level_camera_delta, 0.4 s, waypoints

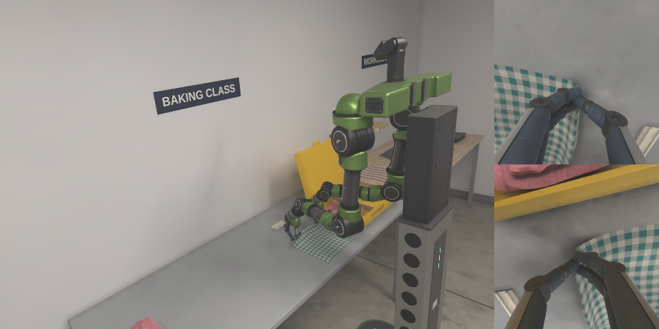R 313 991 1753, -4 100 3, 61 5 -79, 0, tips 0 -5 145, 12 4 146, -12 5 147. L 150 992 1588, -3 100 3, -76 -5 65, 0, tips 0 3 145, 12 -1 146, -12 -5 147. Base. Camera 1040, -3 32 95, 99 10 0

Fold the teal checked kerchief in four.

R511461489509500510500t500523486i500481490m500480489 L511461488511500508500t500478486i500516491m500520490 B500500500
